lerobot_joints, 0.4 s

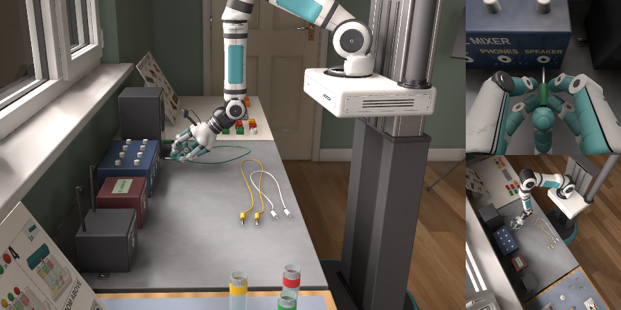R joints 18 55 126 -13 -48 144, 575 -127 787, 74 -7 -67, -60 -53 -60, 24, tips 0 -26 147, 23 -8 147, 9 9 145, 12 -17 93, -11 -5 145. Torso joints 721. Base. Camera 625 1409 1357, -14 -93 -35, -99 14 1
{"j1.pos": 18.4, "j2.pos": 54.6, "j3.pos": 125.8, "j4.pos": -12.8, "j5.pos": -48.3, "j6.pos": 144.0, "grip.pos": 15, "thumb_x.pos": 0.0, "thumb_y.pos": -26.4, "thumb_z.pos": 146.7, "index_x.pos": 23.0, "index_y.pos": -7.5, "index_z.pos": 146.7, "middle_x.pos": 8.7, "middle_y.pos": 9.2, "middle_z.pos": 144.8, "ring_x.pos": 12.2, "ring_y.pos": -16.8, "ring_z.pos": 93.0, "little_x.pos": -11.0, "little_y.pos": -5.1, "little_z.pos": 144.8, "t1.pos": 721.2, "forward.pos": 0.0, "left.pos": 0.0, "turn_left.pos": 0.0}

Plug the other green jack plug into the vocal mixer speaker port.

{"j1.pos": 17.9, "j2.pos": 54.9, "j3.pos": 124.7, "j4.pos": -12.1, "j5.pos": -47.8, "j6.pos": 143.8, "grip.pos": 6, "thumb_x.pos": 0.0, "thumb_y.pos": -26.4, "thumb_z.pos": 146.7, "index_x.pos": 22.9, "index_y.pos": -7.5, "index_z.pos": 146.8, "middle_x.pos": -1.2, "middle_y.pos": 1.0, "middle_z.pos": 137.3, "ring_x.pos": 12.1, "ring_y.pos": -16.8, "ring_z.pos": 93.0, "little_x.pos": -0.4, "little_y.pos": 1.7, "little_z.pos": 137.3, "t1.pos": 721.2, "forward.pos": 0.0, "left.pos": 0.0, "turn_left.pos": 0.0}
